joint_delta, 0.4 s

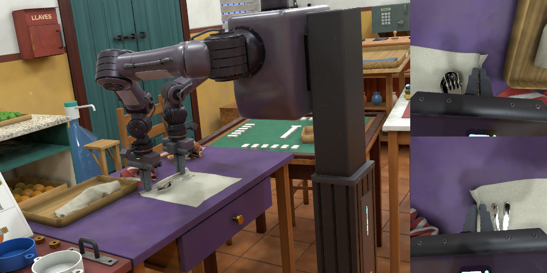R joints 88 18 -116 78 -63 1 62, 524 -88 818, 4 0 -100, -100 0 -4, 6. L joints 90 17 -118 79 -61 3 63, 526 89 819, 4 0 -100, 100 0 4, 2. Torso joints 748. Base. Camera -557 1165 1341, 59 -77 -24, -81 -58 -11

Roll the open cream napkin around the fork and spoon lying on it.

R534566507671511361582499 L537564509672511352586501 B500500500
